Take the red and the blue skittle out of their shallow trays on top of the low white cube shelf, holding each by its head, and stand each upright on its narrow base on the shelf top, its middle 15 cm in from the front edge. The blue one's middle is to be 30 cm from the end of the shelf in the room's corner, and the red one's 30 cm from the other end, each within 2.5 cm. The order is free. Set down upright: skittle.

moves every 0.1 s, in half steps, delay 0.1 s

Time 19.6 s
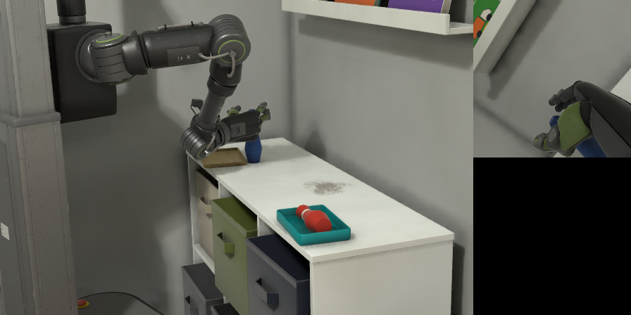C514 R507599761518483597598499482054t516515613i526585613m507585614r488546564l474544558e495546691

R500530500500500510500t500505500i500497500m500495500
R500536500500500512500
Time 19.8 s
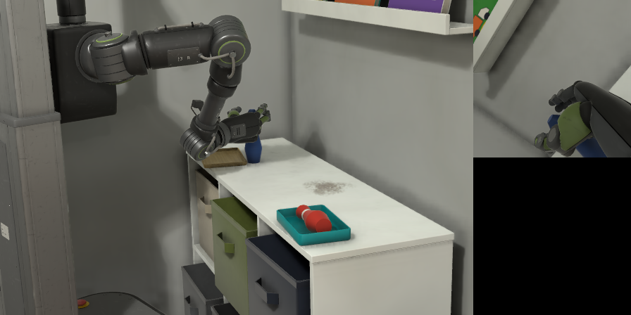C514 R508601761518483597598501482052t516516613i526585613m507584614r488546564l474544558e495546691

R500528498498500508500
R500516500499500504500t500502500i500501500
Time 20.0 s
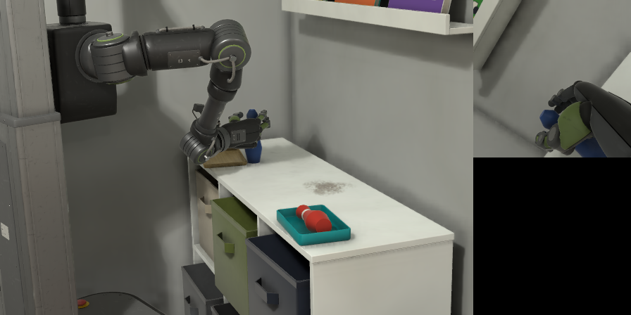C514 R508605761519484597598505482046t516519613i525582613m507581614r488546564l474544558e495549691

R498506500500500502500m500499500
Rt500499500i500505500
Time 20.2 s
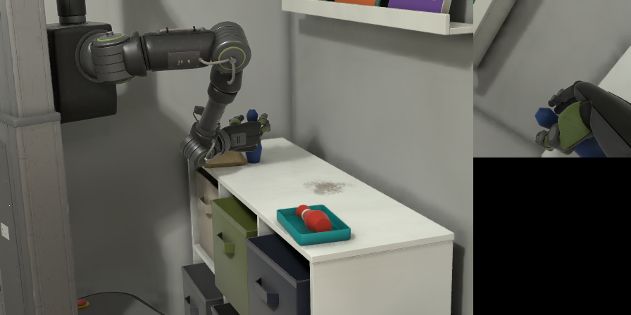C514 R508606761519484597598506482046t516520613i526583613m507580614r488546564l474544558e495550691

R498498500t500508499i500500501m500496500r500500499l500500499
Rt500502500i500501500m500498500r499500500l500499500
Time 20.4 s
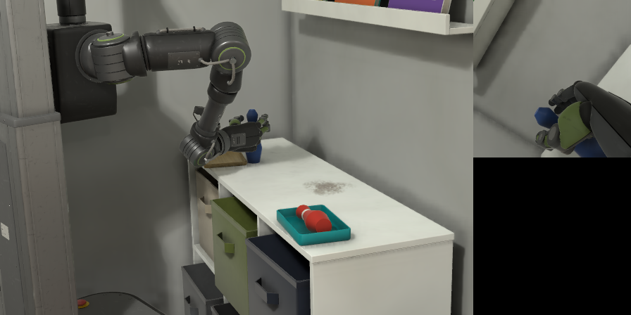C514 R508606761519484597598506482046t516520613i526586613m507580614r488546564l474544558e495550691

Rt500502500i500495500m500498500r499500500
Ri500495500r500500501l500500501
